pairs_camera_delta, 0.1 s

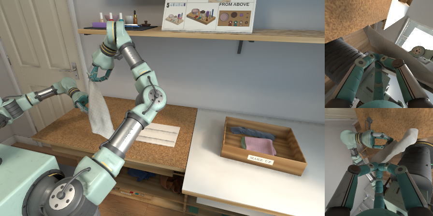R -297 -131 788, -55 60 58, 32 79 -52, 0, tips 0 -10 145, 5 3 143, -6 4 144. L -354 27 924, 72 64 -26, 69 -71 15, 0, tips 0 5 148, 7 -3 149, -6 -5 148. Base. Camera 666, 1 -88 -47

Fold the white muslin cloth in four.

R: position x=+0 y=+0 z=+0 thumb thumb_x=+0 thumb_y=+8 thumb_z=-4 index index_x=-7 index_y=-4 index_z=-4 middle middle_x=+9 middle_y=-6 middle_z=-5 | L: position x=+0 y=+0 z=+0 rotation rx=+0.1 ry=-0.1 rz=+0.0 grip=+7 thumb thumb_x=+0 thumb_y=-14 thumb_z=-8 index index_x=-20 index_y=+11 index_z=-13 middle middle_x=+16 middle_y=+11 middle_z=-11 | base forward=+0 left=+0 turn_left=+0.0
